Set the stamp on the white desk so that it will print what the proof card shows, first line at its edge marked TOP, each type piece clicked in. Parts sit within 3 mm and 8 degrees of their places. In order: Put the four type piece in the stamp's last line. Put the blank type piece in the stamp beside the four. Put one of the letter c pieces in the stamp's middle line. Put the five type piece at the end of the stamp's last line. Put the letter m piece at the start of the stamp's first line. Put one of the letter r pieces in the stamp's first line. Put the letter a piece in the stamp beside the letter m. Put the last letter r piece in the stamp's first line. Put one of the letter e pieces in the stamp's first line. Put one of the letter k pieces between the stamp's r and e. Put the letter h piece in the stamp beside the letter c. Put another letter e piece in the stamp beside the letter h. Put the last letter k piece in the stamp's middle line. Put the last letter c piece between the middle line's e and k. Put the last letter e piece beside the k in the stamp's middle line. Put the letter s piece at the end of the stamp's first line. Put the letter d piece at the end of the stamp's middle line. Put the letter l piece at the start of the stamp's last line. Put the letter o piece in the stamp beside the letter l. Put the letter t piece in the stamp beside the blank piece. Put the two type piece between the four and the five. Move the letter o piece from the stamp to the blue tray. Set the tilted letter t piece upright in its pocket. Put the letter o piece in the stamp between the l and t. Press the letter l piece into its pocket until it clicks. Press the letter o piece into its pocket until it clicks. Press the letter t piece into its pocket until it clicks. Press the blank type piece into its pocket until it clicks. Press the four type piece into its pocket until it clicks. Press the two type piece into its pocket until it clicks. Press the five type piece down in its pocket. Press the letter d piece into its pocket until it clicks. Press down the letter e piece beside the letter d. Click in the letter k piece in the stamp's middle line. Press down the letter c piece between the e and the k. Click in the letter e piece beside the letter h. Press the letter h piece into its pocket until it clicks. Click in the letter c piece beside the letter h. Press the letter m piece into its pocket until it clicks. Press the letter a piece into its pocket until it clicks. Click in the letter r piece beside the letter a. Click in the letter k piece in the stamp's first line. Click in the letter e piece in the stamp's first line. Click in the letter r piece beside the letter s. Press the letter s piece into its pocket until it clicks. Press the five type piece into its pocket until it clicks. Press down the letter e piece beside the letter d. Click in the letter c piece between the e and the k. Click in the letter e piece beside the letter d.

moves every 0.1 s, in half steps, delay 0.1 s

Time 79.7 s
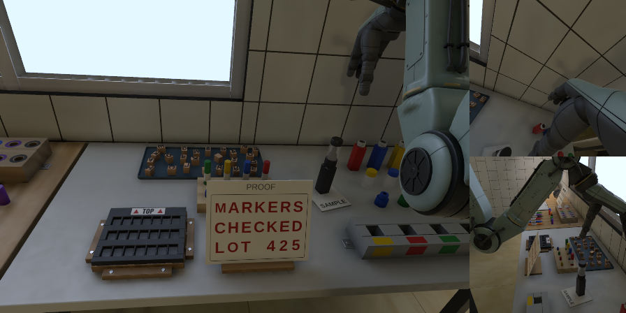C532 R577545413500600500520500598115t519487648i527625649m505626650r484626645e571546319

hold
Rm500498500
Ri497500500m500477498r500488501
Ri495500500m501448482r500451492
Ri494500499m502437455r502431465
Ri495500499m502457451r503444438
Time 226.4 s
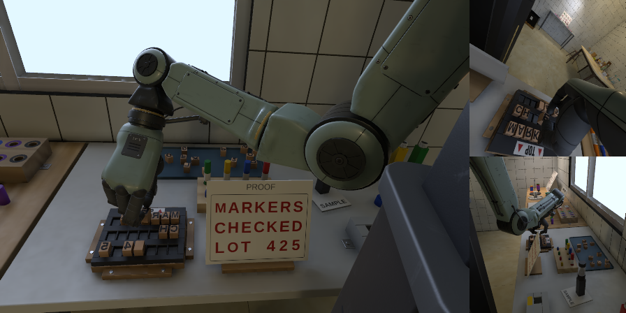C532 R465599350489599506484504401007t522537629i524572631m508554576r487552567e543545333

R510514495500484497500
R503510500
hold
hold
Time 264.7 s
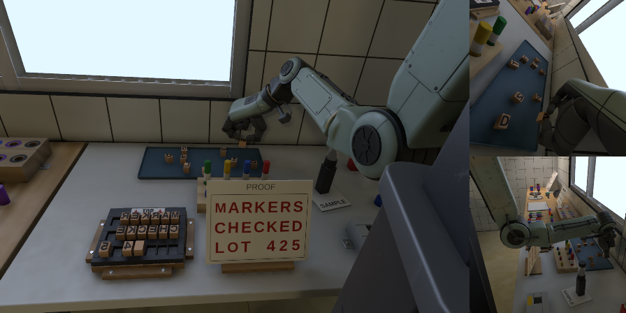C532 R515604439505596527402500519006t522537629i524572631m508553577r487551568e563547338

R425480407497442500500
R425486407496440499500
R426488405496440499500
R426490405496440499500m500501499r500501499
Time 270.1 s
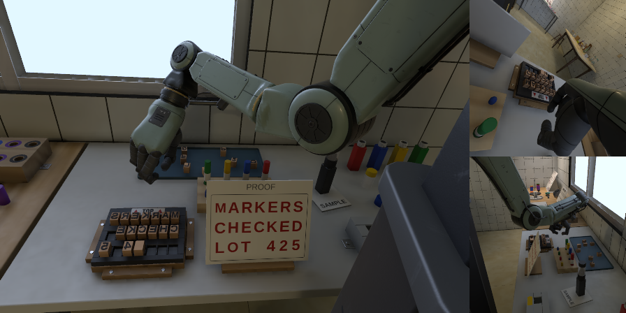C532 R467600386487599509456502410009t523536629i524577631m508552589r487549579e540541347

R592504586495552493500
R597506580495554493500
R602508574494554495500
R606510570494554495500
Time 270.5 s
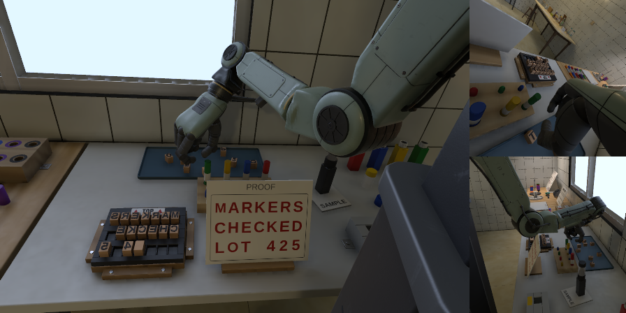C532 R488601405495600508424501435009t523536629i524577631m508552589r487549579e550543348

R609516561494554495500
R608520556493554496500
R602524545493550496500
R589528536494544498500
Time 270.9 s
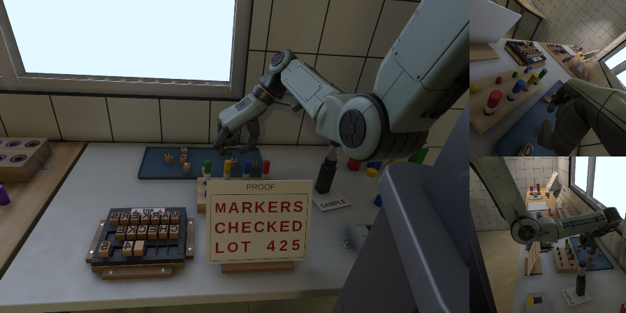C532 R510604416498600503406499466009t523536629i524577631m508552589r487549579e560545347

R559536520497528497500
R529540510500514497500
R510528504
R502514501
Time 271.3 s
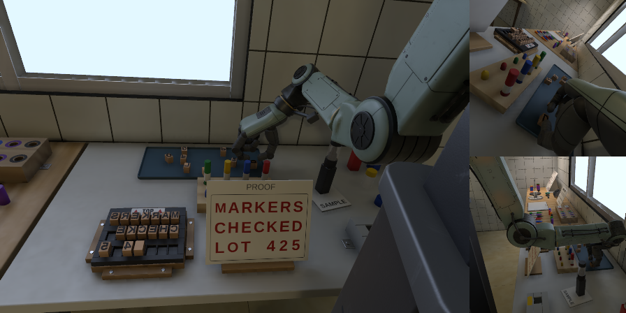C532 R524612422500600500401500489009t523536629i524577631m508552589r487549579e564545346

hold
R498502499
hold
hold
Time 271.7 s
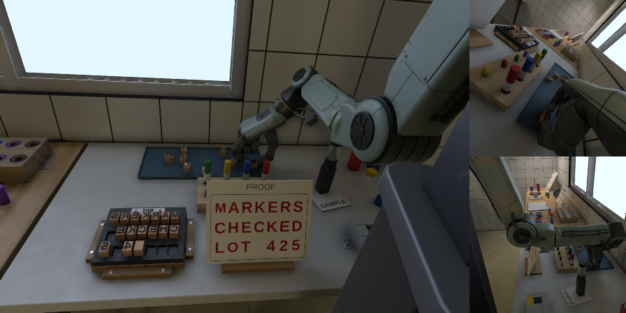C532 R524613422500600500401500489009t523536629i524577631m508552589r487549579e564545346

hold
Rt500503500i500497500
R499500502t500504500i500495500
Ri500495500
Rt500498500i500499500
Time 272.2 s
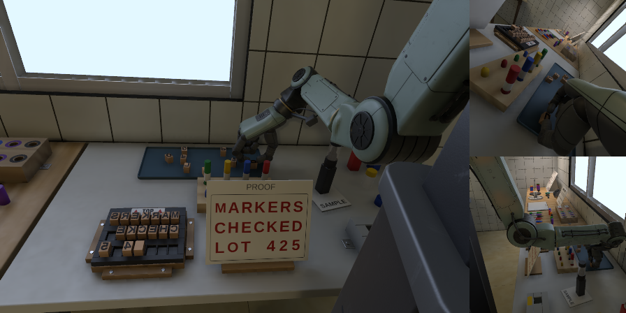C532 R523613422500600500401500489006t523538629i524574631m508552589r487549579e564545346

Rt500501498i501497498m500500499r500500499
Rt500502498m500500497r500500497
Rt500504499i500497499m500500496r500500496
Rt500505499i500496499m500500496
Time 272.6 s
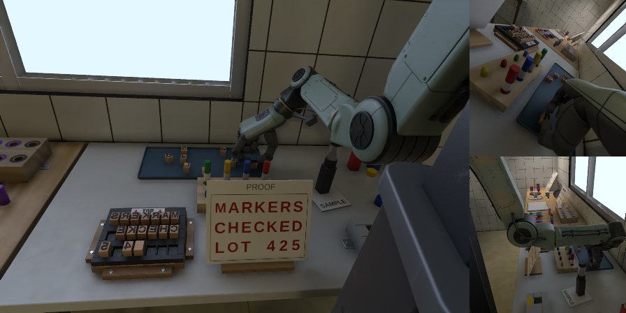C532 R523613422500600500401500489006t523537628i524573630m508552587r487549577e564545346

Rm500500496r500500497
Rt500506498i501494498m500500496r500500497
Ri501493497m500500496r500500497
Rt501507497m500500496r500501497
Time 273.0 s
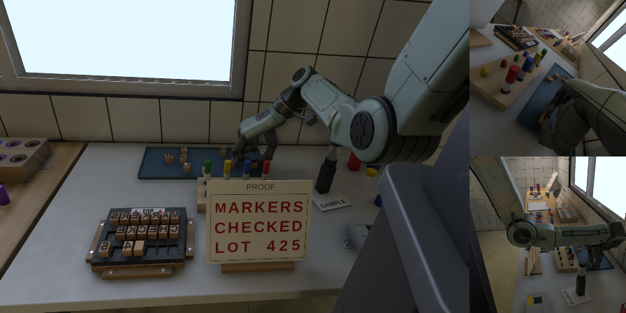C532 R523613422500600500401500489006t522538629i524573631m508552582r487549573e564545346

R500500500t501508497i502492496m500500497r500501497
R500494500m500501497r500501497
R498484499500498500500
R487462497500494500500m500501498r500501498
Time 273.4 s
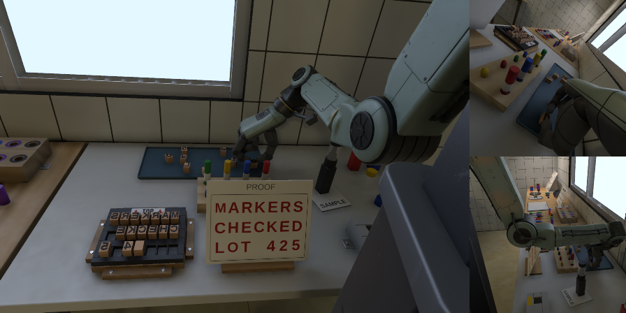C532 R523613422500600500401500489006t522538629i524573631m508553578r487550570e564545346

R471446490500486500500
R438452480497472500500
R405466469497458500500
R390476459498450499500
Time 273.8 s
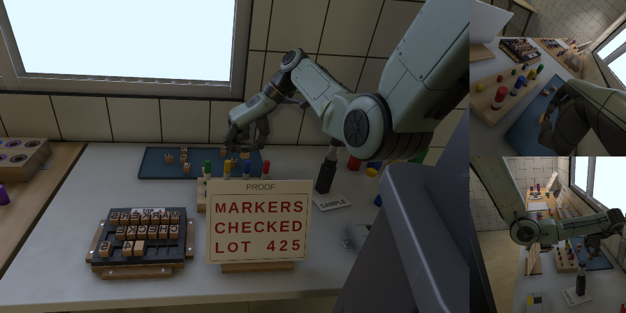C532 R516603419500600500403500477006t522538629i525573631m508554576r487551568e562545347

R389482450498450499500
R393486443497452500500
R398488434497454500500
R403492425497454500500
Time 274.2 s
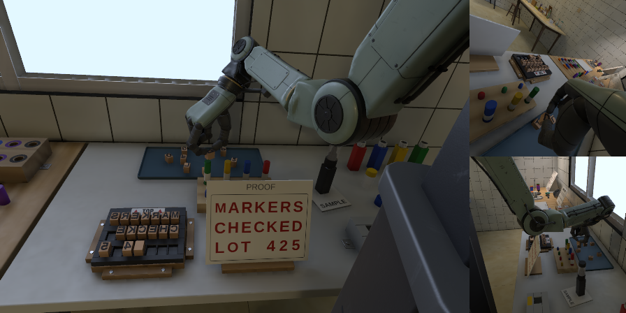C532 R489599407502600500420501440006t522538629i525573631m508554576r487551568e551541353

R407494418497454500500
R412494415497454500500
R419496407497454500500
R428498400499456502500
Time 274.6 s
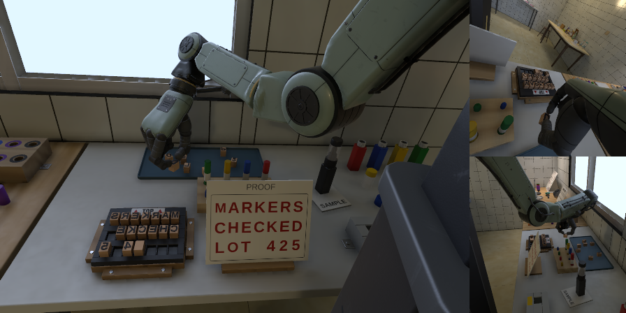C532 R470597389504600500446502416006t522538629i525573631m508554576r487551568e538538354

R437502396497456500500
R444504392498454499500
R449506391498454499500
R460508398497458500500
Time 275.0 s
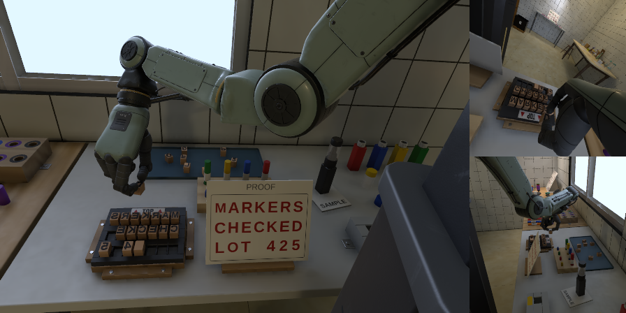C532 R457598369505600501474502403006t522538629i525573631m508554576r487551568e527535348

R470512410499464502500
R480518432500472500500
R487518454498480499500
R494514479
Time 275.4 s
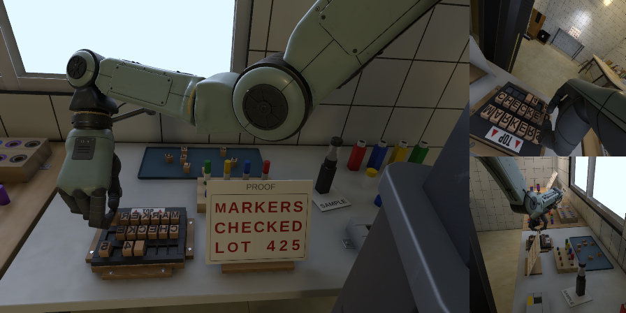C532 R450601349505600502502502400006t522538629i525573631m508554576r487551568e518533342

R500508494499498502500
R500504500
hold
hold
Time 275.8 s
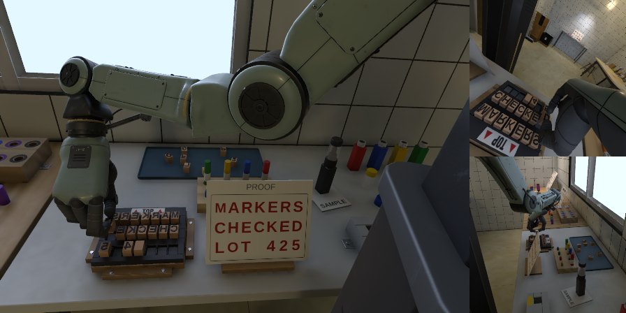C532 R449603346505600501507501400006t522538629i525573631m508554576r487551568e517533341

hold
hold
R499504502500504500500
R499508502500508500500
R500512500
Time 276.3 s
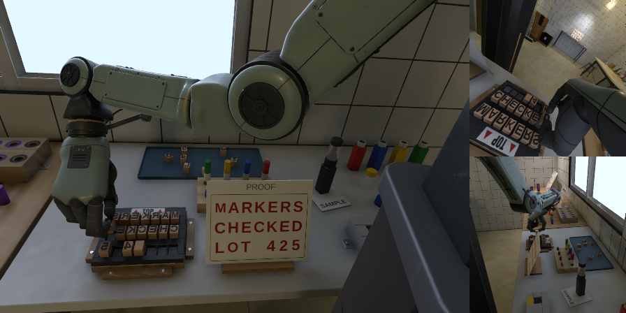C532 R449603346505600501506501400007t522538629i525573631m508554576r487551568e517533341

R500516500
R499516502t502509496r500501499
R500514500
R500508500500500500500
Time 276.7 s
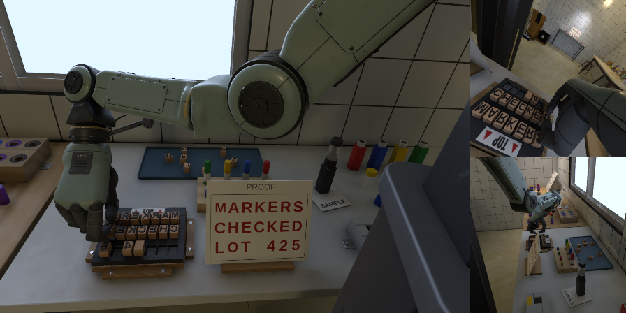C532 R449606346505600501503501400007t522538629i525573631m508554576r487551568e517532341

R500506500
hold
hold
Rt501506497i500494497
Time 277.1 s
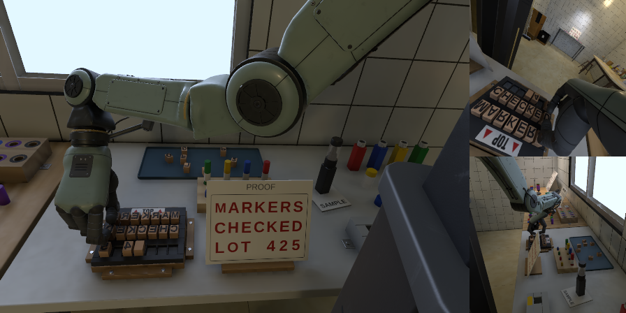C532 R449608346505600501503501400007t523538629i525573631m508554576r487552567e516532341

Rt500502499i500498499
Rt500499500i501500500
Ri500501500
Rt500498500i500501500
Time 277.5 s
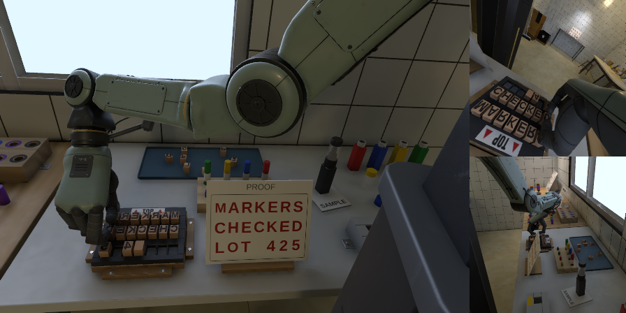C532 R449608346505600501503501400007t523538629i524573631m508554576r487552567e516532341

Rt500498500i499504500m500499503r500499503
Rt500499500m500500507r500498506
Ri499502500m500500507r500499506
R500498500m500500507r500499507
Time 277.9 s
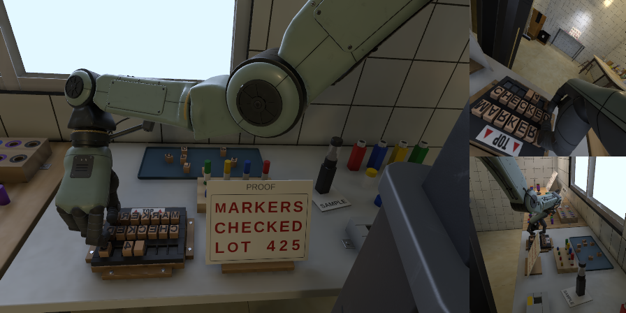C532 R449608346505600501503501400010t523536629i524576631m508553578r487551569e516532341

R500492500m500499506r500499506
R503486503500504500500t499500500m500499505r500499505
R507478514500518500500r500499503
R513472525499536502500
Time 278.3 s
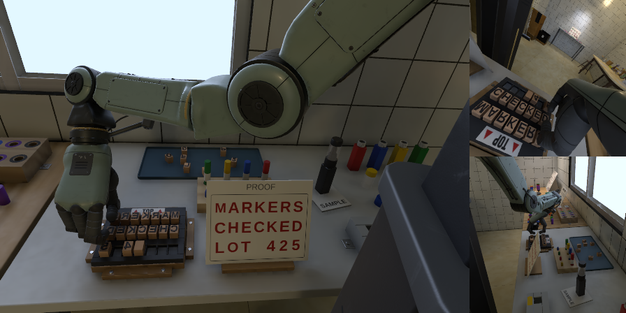C532 R449606347505600501502501400010t523536629i523577631m508552588r487549578e517533341

R519476538500554503500
R524486548502568504500
R526492552502576504500
R526494552502576504500
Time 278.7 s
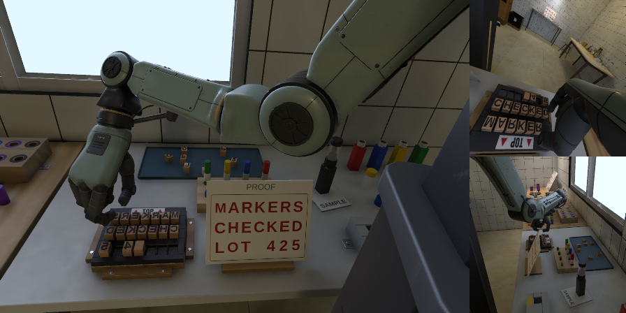C532 R453601354503600500464501407010t522536629i523577631m508552589r487548580e530539341

R526496552503576505500
R526498552505576504500
R526500552506576502500
R524500551506574502500
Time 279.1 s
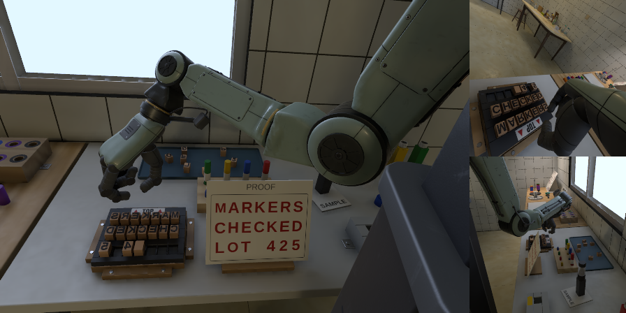C532 R458600365501600500423500437010t522536629i523577631m508552589r487548580e547546334

R523502550506572502500
R523504550507572501500
R523504547506568500500
R520504544506566500500
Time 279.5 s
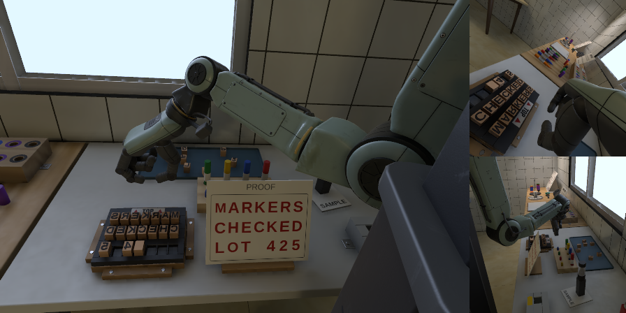C532 R463601377500600503400501495010t522536629i523577631m508552589r487548580e558548326

R518504543506562500500
R518506540507558498500
R517506539505556497500
R517508539505556497500
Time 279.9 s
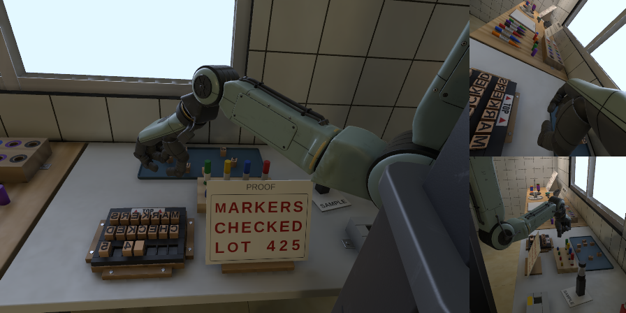C532 R468601387503600505409500541010t522536629i523577631m508552589r487548580e563549322

R517508539505556497500
R517508539505556497500
R517510541504558495500
R517512544504560495500
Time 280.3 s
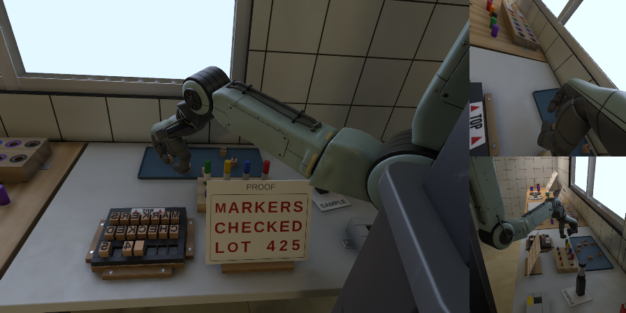C532 R472602395506600505431500572010t522536629i523577631m508552589r487548580e561549322

R517512544504564495500
R517514544502564494500
R517518544502560494500
R515522540502554494500
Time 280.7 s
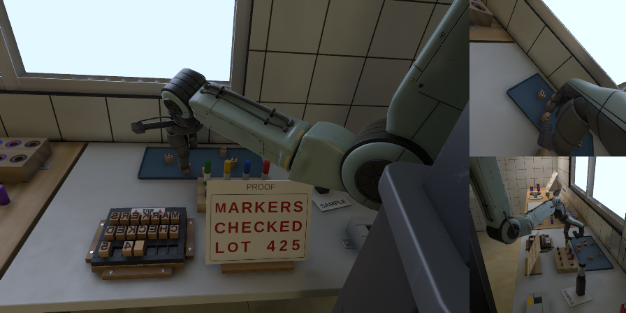C532 R476605404510599503471500596010t522536629i523577631m508552589r487548580e553548328

R512530526501538496500
R507534514500520497500
R505526504
R500510500
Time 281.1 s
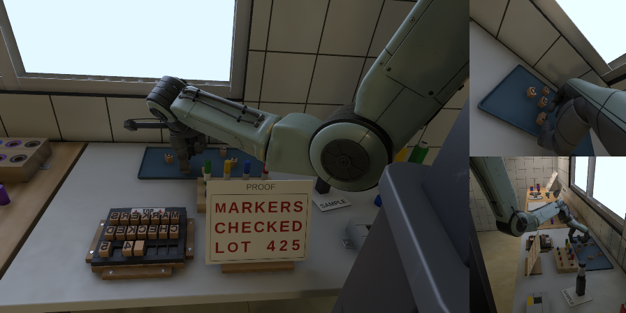C532 R479612411513599499506500600010t522536629i523577631m508552589r487548580e545545333

R500504500
hold
R500500500
hold
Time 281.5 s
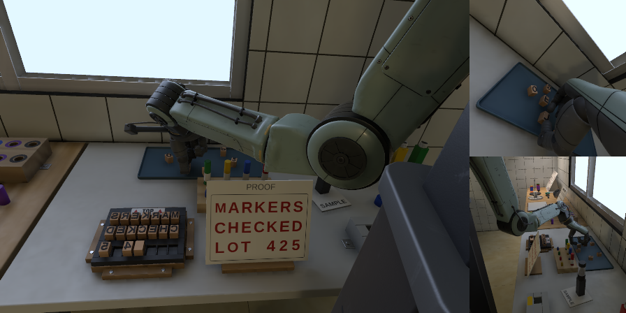C532 R479613412514599499506500600010t522536629i523577631m508552589r487548580e544545334

hold
R500500500t500501500i500498500
Rt501505500i501494500
R500500503t500504500
R502500501t500503500i501494500
Rt500501499i500497498
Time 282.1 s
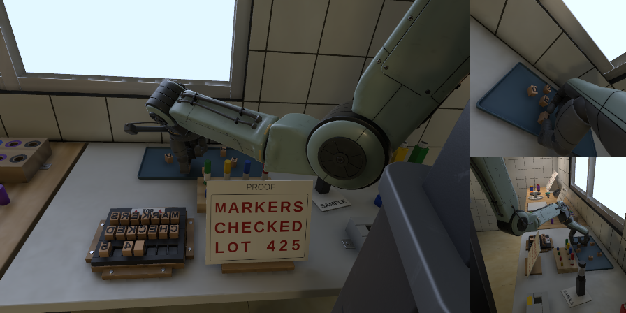C532 R479613412514599499506500600006t522538629i524574632m508552589r487548580e544545334

Rt501502498i501496497m500500497r500500497
Ri501497497m500500496r500500496
Rt501505498i501495498m500500496
Rt500506498m500500496r500500497
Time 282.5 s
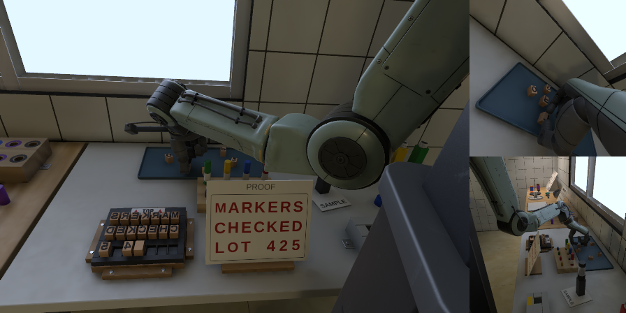C532 R479613412514599499506500600006t523537629i524573631m508552587r487548578e544545334

hold
Rt500507498i501493497m500500496r500501497
hold
R500498500i501492496m500500497r500501497
